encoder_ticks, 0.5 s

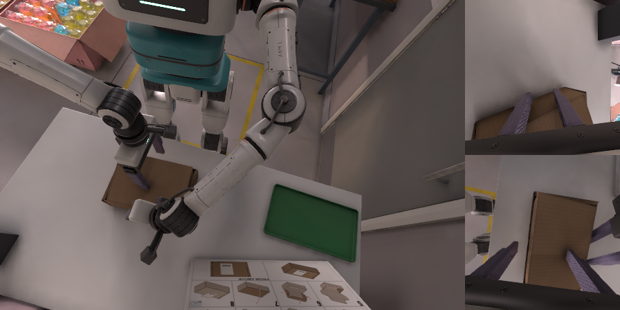R joints 107 12 -119 101 -81 59 -1, 427 -10 905, 8 6 -99, 99 -10 7, 106. L joints 82 13 -105 54 -55 56 22, 563 -22 852, -6 -53 -85, -8 -84 53, 48. Torso joints 391. Base. Camera 643 170 1548, -41 6 -91, -11 99 12
3265,2183,693,3192,1123,2716,2040,106,2976,2192,854,2663,1418,2682,2296,48,391,0,0,2048

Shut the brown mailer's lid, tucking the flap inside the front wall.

3238,2170,670,3178,1112,2690,2040,106,2976,2190,855,2658,1419,2685,2294,48,390,0,0,2048
